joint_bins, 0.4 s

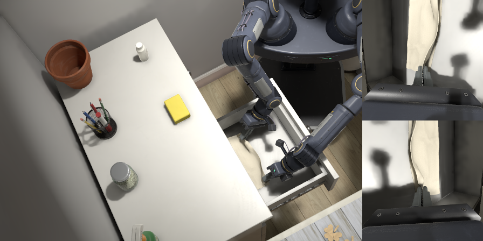R joints 3 59 2 115 60 -54 77, 480 -270 769, 43 -47 -77, 39 -67 63, 2. L joints -4 98 50 38 131 -41 -127, 653 -178 771, 18 -61 -77, -38 68 -63, 2. Torso joints 523. Camera 1191 -207 2643, -38 -16 -91, -6 99 -14

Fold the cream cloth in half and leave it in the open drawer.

127 128 128 127 130 127 128 56 129 128 128 129 128 129 128 55 128
